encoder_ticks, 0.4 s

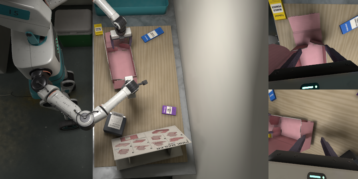R joints 96 53 -100 85 -69 76 30, 515 -250 115, 0 33 -94, -1 -94 -33, 70. L joints 109 12 -123 76 -64 68 143, 534 75 96, 3 -1 -100, 100 0 3, 107. Torso joints 397. Base. Camera 380 -797 1616, 11 33 -94, 98 -20 4
3142,2650,913,3019,1262,2907,2387,70,3292,2189,652,2909,1320,2821,3673,107,397,0,0,2048

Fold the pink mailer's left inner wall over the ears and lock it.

3024,2664,978,2993,1397,2804,2276,58,3274,2188,645,2914,1321,2813,3673,108,396,0,0,2048
